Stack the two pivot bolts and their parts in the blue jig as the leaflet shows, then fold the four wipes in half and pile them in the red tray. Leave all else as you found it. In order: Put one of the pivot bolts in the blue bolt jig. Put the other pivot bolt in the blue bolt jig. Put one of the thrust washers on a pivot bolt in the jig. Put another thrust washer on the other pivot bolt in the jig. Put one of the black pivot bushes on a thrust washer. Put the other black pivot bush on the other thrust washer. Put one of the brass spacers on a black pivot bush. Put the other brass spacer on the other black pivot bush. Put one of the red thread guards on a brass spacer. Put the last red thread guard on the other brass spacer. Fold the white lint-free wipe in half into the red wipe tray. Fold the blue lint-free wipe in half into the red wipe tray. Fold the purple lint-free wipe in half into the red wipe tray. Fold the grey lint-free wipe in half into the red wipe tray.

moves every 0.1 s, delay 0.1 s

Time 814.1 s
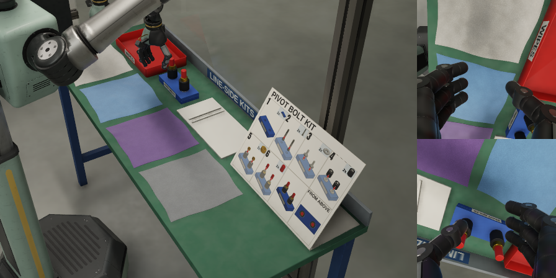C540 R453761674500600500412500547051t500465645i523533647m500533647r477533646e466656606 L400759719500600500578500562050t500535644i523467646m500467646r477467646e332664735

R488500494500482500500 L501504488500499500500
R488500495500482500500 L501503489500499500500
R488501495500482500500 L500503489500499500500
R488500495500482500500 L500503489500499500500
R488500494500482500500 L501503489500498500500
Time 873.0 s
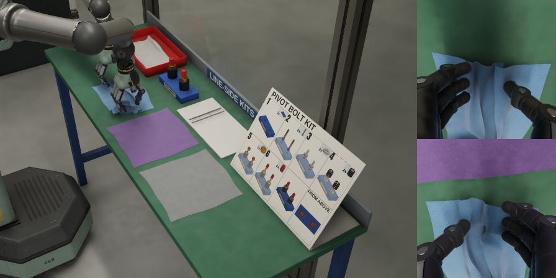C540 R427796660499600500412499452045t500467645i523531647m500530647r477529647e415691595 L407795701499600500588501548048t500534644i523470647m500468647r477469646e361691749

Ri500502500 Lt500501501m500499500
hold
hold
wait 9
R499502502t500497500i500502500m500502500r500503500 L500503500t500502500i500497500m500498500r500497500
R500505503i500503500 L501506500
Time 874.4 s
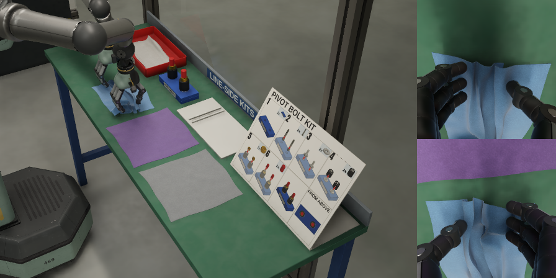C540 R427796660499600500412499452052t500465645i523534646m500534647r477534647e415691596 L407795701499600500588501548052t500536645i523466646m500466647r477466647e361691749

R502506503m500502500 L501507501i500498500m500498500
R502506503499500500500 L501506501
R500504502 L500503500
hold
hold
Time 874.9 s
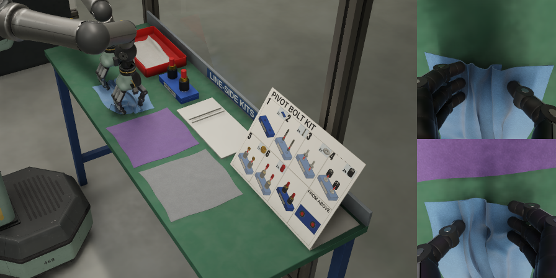C540 R428799661498600499412498452056t500462645i523536646m500536647r477536647e416692598 L408799701499600500588501548055t500537645i523464646m500464646r477464647e361693747

hold
hold
L499500501
R499500500 L499501501
R499501500 L499502500
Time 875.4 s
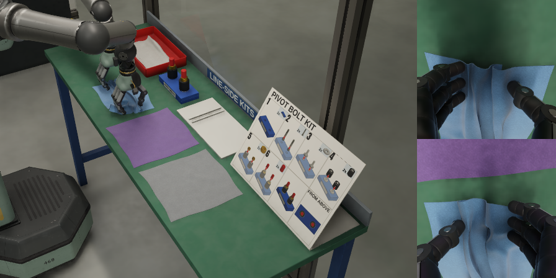C540 R428800661498600499412498452056t500462645i523537646m500536647r477536647e416692598 L408799701499600500588501548056t500537645i523464646m500464646r477464647e361693747

R498502500 L498502500
R498502500 L498502500
R499503500 L499502501
hold
L499502501499500500500t500501500
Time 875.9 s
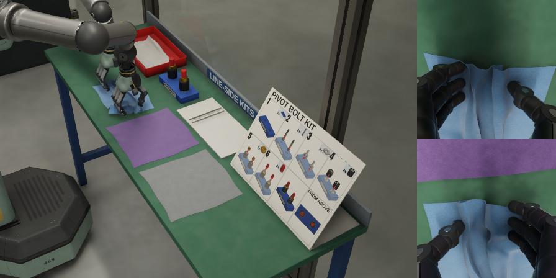C540 R428800661499600499412499452057t500462645i523537646m500536647r477537647e416693598 L408800701499600500588501548056t500538645i523464646m500464646r477464647e361694747

hold
Li500500501
Lt500501500
Rr500500499
hold
R498502500
Rt500497500i500502500m500502500r500502500 Lt500503500i500498500m500498500r500498500
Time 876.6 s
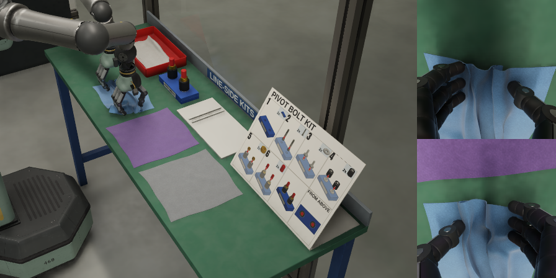C540 R428800661499600499412499452057t500462645i523537646m500537647r477537646e416693598 L408800701499600499588501548056t500538645i523464647m500464646r477464647e361694748

Rt500493500i500505500m500507500r500505501 Lt500508500i500494500m500494500r500495500
Rt500488500i500509500m500511500r500509501 Lt500513500i500489500m500491500r500491500
Rt500483499i500511500m500517499r500511500 Lt500518499i500485500m500489500r500489500
Rt500479499i500511500m500521499r500515500 Lt500522499i500482499m500488500r500488500
Rt500478498i500511500m500522498r500520499 Lt500524498i500479499m500487500r500488500
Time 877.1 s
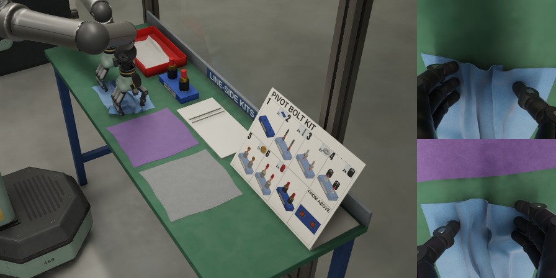C540 R428801661499600499412498452078t500452645i523546647m500547646r477543647e416693599 L408800701499600499588501548076t500548645i523454647m500455647r477454647e361694748

R497502499t500478497i500511500m500521497r500524498 Lt500523497i500477498m500484500r500486500
Rt500479496i500512500m500511499r500527497 L497501499t500522496i500479497m500481499r500483499
Rt500481496i500512500m500504502r500526496 Lt500517496i500493499m500478497r500481498
Ri500511500m500502502r500512499 Lt500504501i500499501m500478496r500487499
R499501500t500496501i500514499m500503502r500503501 L499501500t500500503i500499502m500485497r500492500
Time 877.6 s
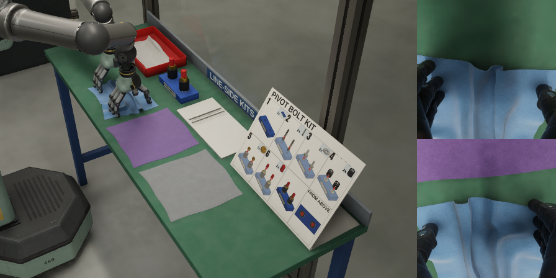C540 R428801661499600499412498452126t500423641i523563647m500570645r477576644e416693598 L408800701499600499588501548126t500578641i523428645m500430646r477431646e361695748

R498501500t500504504i500512499m500505501r500497503 L499501501t500496504i500497502m500497501
Rt500504504i500506499m500505500 L498502500t500498503i500498501m500504503
R497502499t500504503i500499500 Lm500506503r500499501
R498503499t500505503m500503499r500498501 Lt500497502
R498503499500500500500t500506503 L498502500
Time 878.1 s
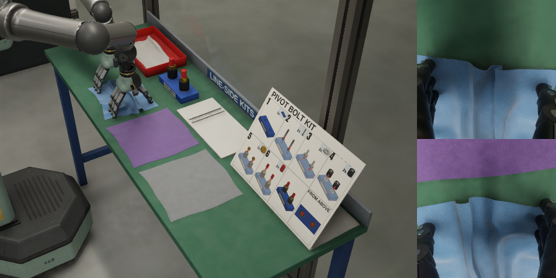C540 R428801661499600499412499452126t500421643i523575646m500573647r477575646e416693599 L408800701500600500588500548126t500577644i523427647m500424646r477425647e361694748

Rt500506503
R497502499t500507503 Lt500496502
Rt500507503 Li500499499r500500499
Rr500497501 Li500498499r500501499
Rt500507504 L498502500t500496502
hold
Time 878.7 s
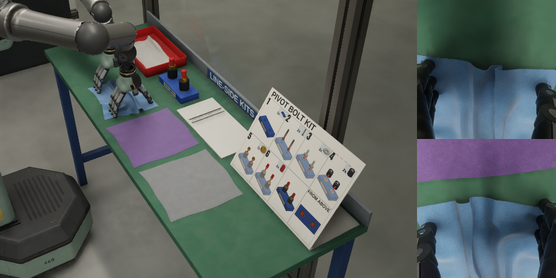C540 R428801661499600500412499452126t500422644i523574646m500575647r477575646e416693598 L408800701500600500588500548126t500577645i523426646m500425646r477425646e361694748

Rt500508504 Lt500495502i500499500
R498502499t500508503 Lm500502500
Rt500508502
Lt500495502r500500501
Rm500499500 Lm500501501
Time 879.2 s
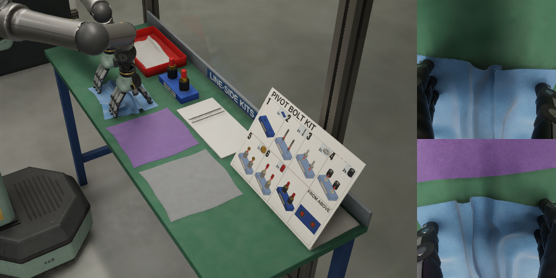C540 R428801661500600500412500452126t500425645i523574646m500576646r477574646e416693598 L408800701500600500588500548126t500576645i523425646m500426646r477426646e361694748

Rr500497501 L498501500t500495502i500501500
hold
L497502500t500495502r500501500
Rt500505502m500499501
Rm500498501
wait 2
Lt500494502
R498503499
Rm500498501
R497502499t500505502
L498503500
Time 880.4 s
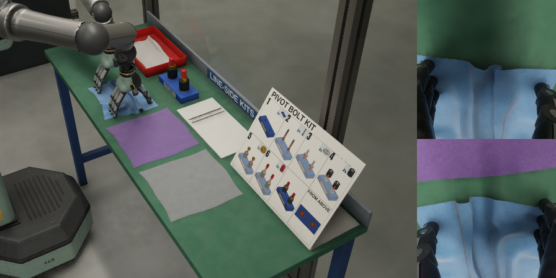C540 R428801661499600500412499452126t500425645i523574646m500575647r477574647e416693598 L408800701500600500588500548126t500575645i523426646m500426647r477426647e361694748

R498502499m500497501
L497502500
Rt500504502
hold
Lm500500499
hold
R498501499r500499501 L498501500t500495502
R498498499 L497498500
R498495500 L497495499
R498493501m500499500r500501500 L497493499
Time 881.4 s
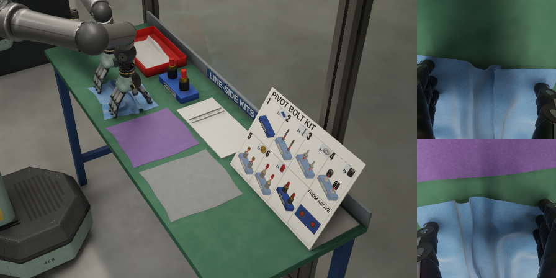C540 R428800661499600500412499452126t500425645i523574646m500573647r477573647e416693598 L408800701500600500588500548126t500575645i523426646m500426646r477426647e361694748

R499492501t500501500m500501500 L498492500t500500501
R499494501t500497498m500502499r500501499 L498494500t500503499m500500501
Lt500504499
Rt500497499 Lt500503498
R499499500
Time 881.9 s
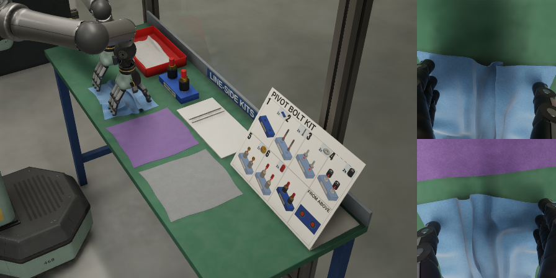C540 R428798661499600499412498452126t500427646i523574646m500573647r477574647e416692598 L408797700499600499588501548126t500573646i523426646m500426646r477426647e361693748

Rt500502500i500497500m500498500r500498500 Lt500499499i500503500m500502500r500502500
Rt500506500i500493500m500494500r500494500 Lt500495500i500506500m500505500r500506500
Rt500509500i500491500m500491500r500491500 Lt500492500i500509500m500508500r500508500
Rt500510500i500490500m500490500r500490500 Lt500490500i500510500m500510500r500509500
Rt500510500i500490500m500490500r500490500 Lt500490500i500510500m500510500r500510500
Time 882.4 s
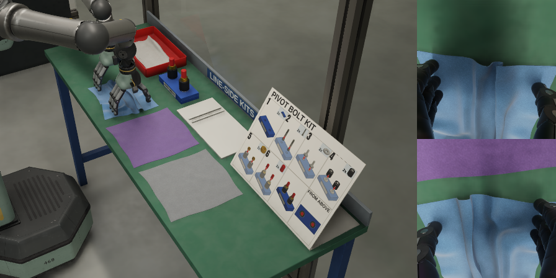C540 R428798661499600499412498452119t500431645i523567646m500567647r477567647e416692598 L408797700499600499588501548121t500570645i523432647m500432647r477432647e361693748

Rt500508500i500490500m500490500r500490500 Lt500492500i500510500m500510500r500510500
Rt500506499i500489500m500489500r500490500 Lt500493500i500511500m500510500r500511500
Rt500506499i500489500m500489500r500489500 Lt500494499i500511500m500510499r500511499
Rt500506499i500489500m500489500r500489500 Lt500493499i500511500m500510499r500511499
Rt500508500i500489500m500489500r500489500 Lt500493500i500511500m500510500r500511500
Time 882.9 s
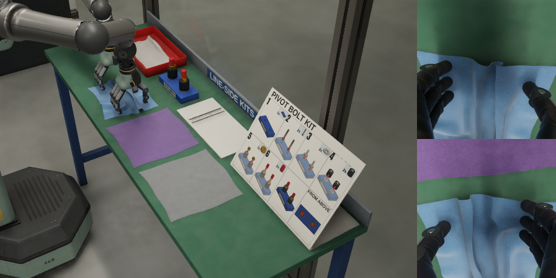C540 R428798661499600499412498452091t500442645i523551646m500551647r477552647e416692598 L408797700499600499588501548093t500558646i523449647m500448647r477449647e361693748

Rt500509500i500488500m500489500r500489500 Lt500492500i500511500m500511500r500511500
Rt500510500i500495500m500495500r500495500 Lt500491500i500505500m500511500r500505500
Rt500510500i500495500m500495500r500495500 Lt500490500i500505500m500505500r500505500
Rt500510500i500497500m500496500r500496500 Lt500490500i500504500m500504500r500504500
Rt500509500r500496500 Lt500490500
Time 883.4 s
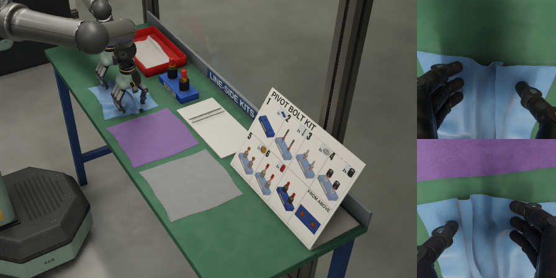C540 R428798661499600499412498452069t500452645i523538646m500539647r477539647e416692598 L408797700499600499588501548069t500549645i523461647m500462646r477461646e361693748

Rt500502500i500496500m500496500r500496500 Lt500499500m500503500
Rt500509499i500491499m500492499r500492499 Lt500492499i500506500m500506500r500507500
Rt500502500i500499500m500499500r500499500 Lt500498500i500501500m500501500r500501500
Rt500506499i500498500m500498500r500497500 Lt500497500i500501500m500501500r500501500
Rt500499500i500504500m500504500r500503500 Lt500499500i500498500m500498500r500498500
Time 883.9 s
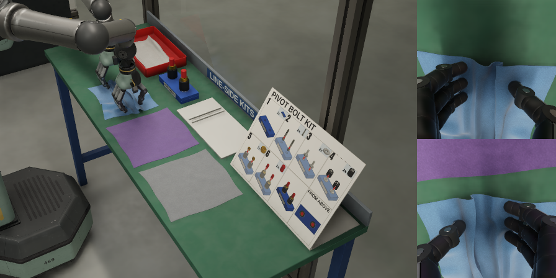C540 R428798661499600499412498452050t500463645i523531646m500531646r477532646e416692598 L408797700499600499588501548053t500538645i523467647m500467647r477467646e361693748

Rt500499500i500503500m500503500
R499499501t500499500r500503500 Lt500499500
hold
R499499501 L499500500
R500500501
hold
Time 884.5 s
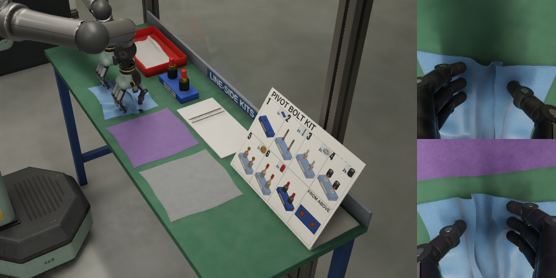C540 R428798661499600499412498452053t500464645i523534646m500535647r477535647e416692598 L408797700499600499588501548054t500537645i523465647m500466647r477466646e361693748

R499499501
R499499501 L498500499
R500499502
hold
L499499500501500499500
R499499501
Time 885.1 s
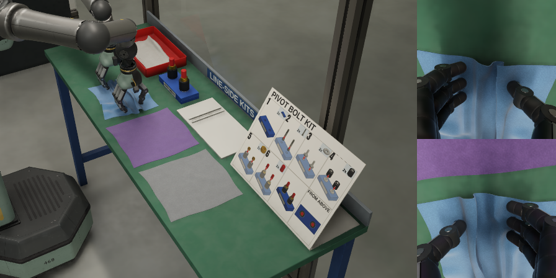C540 R429798662499600499412498452054t500464645i523534646m500535647r477535647e416692599 L408798700499600499588501548054t500537645i523465647m500465647r477466646e361693748

L498499500
R499499501
hold
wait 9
R499502500 L498502500
R499504500 L498504500
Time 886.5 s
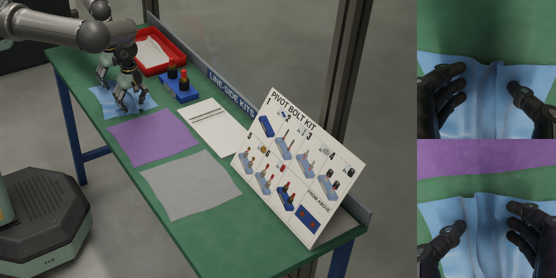C540 R429798662499600499412498452054t500464645i523534646m500535647r477535647e416692599 L408798700500600500588500548054t500537645i523465647m500465647r477466646e361693747

R499504500 L499505500
R499504501 L499504500
hold
hold
hold
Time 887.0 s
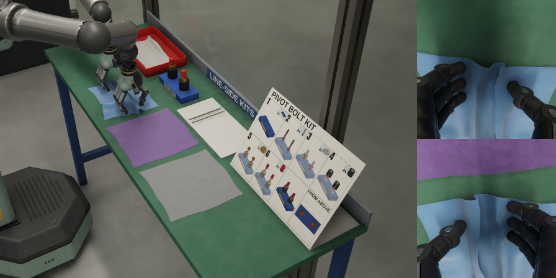C540 R429800662499600499412499452054t500464645i523535646m500535647r477535647e417693600 L408800700500600500588500548054t500537645i523465647m500465647r477466646e361694747

hold
R498501500t500499501i500501501 L499501500r500499500
R498502500 L499502500
hold
R499503500 L498503500
R499503500500500500500
Lt500499500r500499501
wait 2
Rt500495500i500505500m500504500r500504500 Lt500503499i500496500m500495500r500494500
Rt500491500i500510500m500508500r500508500 Lt500507499i500491500m500490500r500490500
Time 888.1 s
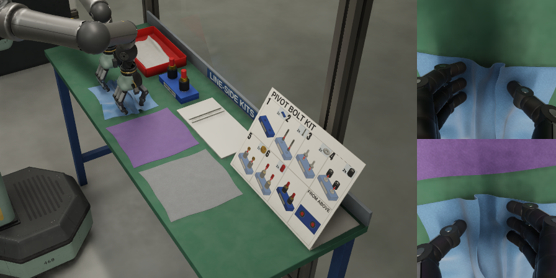C540 R429800662499600499412499452054t500464645i523535647m500535646r477535647e417693600 L408800700500600500588500548054t500537645i523465646m500465646r477466647e361694747

Rt500485500i500515500m500513500r500513500 Lt500513500i500486500m500486500r500484500
Rt500480500i500520500m500517500r500518500 Lt500517500i500481500m500481500r500480500
Rt500476499i500523499m500520499r500521499 Lt500518499i500477499m500478499r500476499
Rt500476497i500525498m500521498r500522498 Lt500519498i500476498m500477498r500474498
Rt500478496i500526497m500521497r500522497 Lt500520498i500476497m500479497r500474497
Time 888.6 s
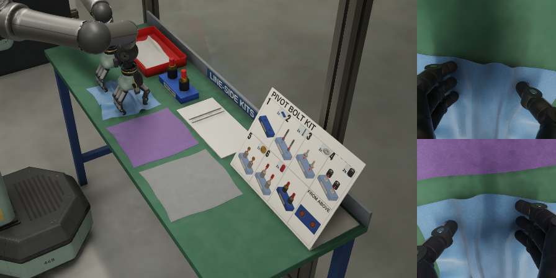C540 R430801663499600499412499452085t500448645i523548646m500550647r477550647e417693600 L408800700499600500588500548086t500552645i523450646m500448647r477451647e361694747

Rt500479495i500526495m500511499r500511499 Lt500520497i500481497m500491499r500476495
R498502500t500482495i500522495m500504501r500503501 Lt500519496i500495501m500498501r500489498
Rt500486497i500507500m500502502r500501502 L500502501t500515496i500501502m500499502r500500502
R499502501t500497502i500497503m500504502r500504502 L500502501t500511498i500500502m500497502r500502503
Rt500503504i500493504m500506501r500506501 L498502501t500500503i500499502m500495502r500502503
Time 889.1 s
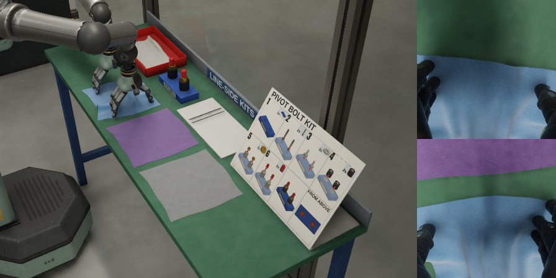C540 R429801662499600499412498452126t500420640i523581642m500569646r477570645e417693600 L408801700500600500588500548126t500577641i523427645m500430645r477424644e361695747

R497503499t500505504i500495503m500506500 L497503500
Rt500505504r500504500 Lt500495504m500496500
Rt500505503m500504499 L496504499t500496503m500496499
Rt500506503 Lt500495502i500501500m500495498r500501500
R496504499r500504498 L496504499t500495502
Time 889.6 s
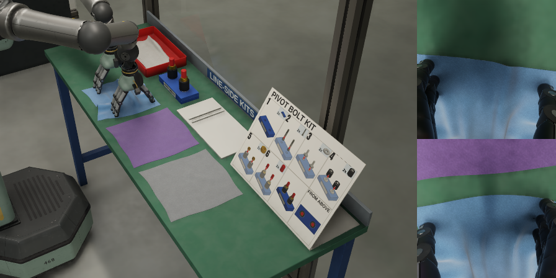C540 R430801663498600499412498452126t500421644i523575646m500575647r477573648e417693600 L408800700499600499588501548126t500579643i523425647m500428648r477425646e361695747

R496503498t500507503m500498500 L496503499t500494502m500494497
R496503498r500504498 Lt500494503
Rt500508503r500504498 L496503500m500494497
Rm500498500 Lt500494503
R497503498t500508503i500499500 L496503500t500493503
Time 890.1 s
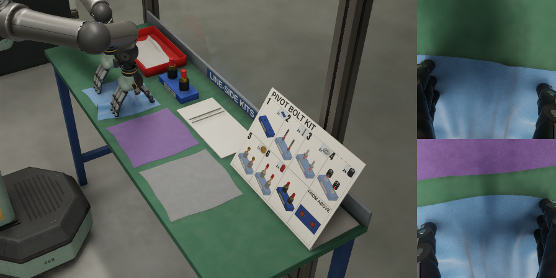C540 R430801663499600500412499452126t500422644i523575646m500575646r477575647e417693600 L408800700500600500588500548126t500578644i523426646m500424646r477426646e361695747

Ri500499501m500498501 Lm500502500
Rt500507503r500498501 Lt500493503m500503501
R497504497r500497501 Lt500492503m500503501r500499500
Rt500507503 L496504501m500502501
Rm500498501
R498503497i500499500 L495503501t500493503
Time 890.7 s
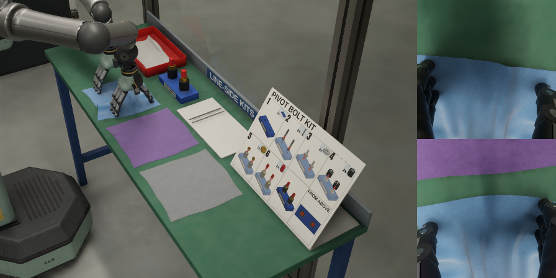C540 R429801663499600500412499452126t500424645i523574647m500575646r477575646e417693600 L408800700501600500588500548126t500576645i523426646m500425646r477426646e361695747

Rm500498501r500498501 Lm500502501
R498504497 L496504501
Rt500507503r500499500 L496504501m500502501r500499500
hold
R498503496
Rr500499501 L496503502i500500501m500503501
